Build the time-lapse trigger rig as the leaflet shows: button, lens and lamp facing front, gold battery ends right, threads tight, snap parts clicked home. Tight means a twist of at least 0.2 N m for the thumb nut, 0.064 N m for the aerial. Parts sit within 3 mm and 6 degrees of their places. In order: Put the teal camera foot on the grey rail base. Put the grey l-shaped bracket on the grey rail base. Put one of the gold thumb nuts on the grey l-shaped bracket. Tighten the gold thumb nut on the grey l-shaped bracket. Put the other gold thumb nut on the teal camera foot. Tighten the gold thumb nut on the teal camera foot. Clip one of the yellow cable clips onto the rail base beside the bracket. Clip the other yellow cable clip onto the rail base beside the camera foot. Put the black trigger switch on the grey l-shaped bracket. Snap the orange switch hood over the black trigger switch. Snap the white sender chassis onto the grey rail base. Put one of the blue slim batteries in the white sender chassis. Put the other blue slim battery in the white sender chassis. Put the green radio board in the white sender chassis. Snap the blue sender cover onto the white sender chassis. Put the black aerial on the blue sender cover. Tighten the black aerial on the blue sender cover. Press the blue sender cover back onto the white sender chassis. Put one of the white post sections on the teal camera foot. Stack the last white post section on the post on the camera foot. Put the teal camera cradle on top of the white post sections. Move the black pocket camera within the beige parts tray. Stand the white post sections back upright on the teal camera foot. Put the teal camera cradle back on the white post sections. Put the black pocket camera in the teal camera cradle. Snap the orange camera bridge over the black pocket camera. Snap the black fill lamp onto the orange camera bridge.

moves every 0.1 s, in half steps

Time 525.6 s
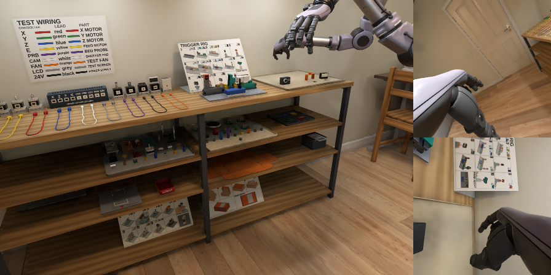C523 R610562681535575556415500553035t515512626i524582627m505543582r489540566l473538559e689535615 L570528479484597480576525560096t515512623i526395624m505394625r484394622l460398603e655532465

Rt500476499i502525499m500537546
Rt500479497i502518498m500557536
Ri501511497m500546516
Rm500528502
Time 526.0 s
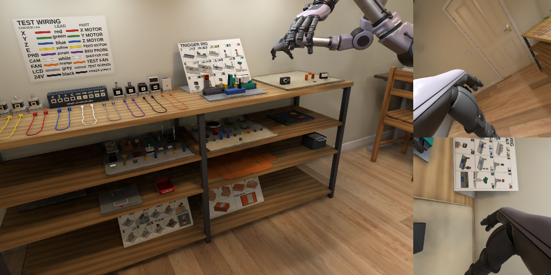C523 R610562681535575556415500553096t515489623i526602626m505600626r489540566l473538559e689535615 L570528479484597480576525560096t515512623i526395624m505394625r484394622l460398603e655532465

hold
Rt500499500
hold
hold
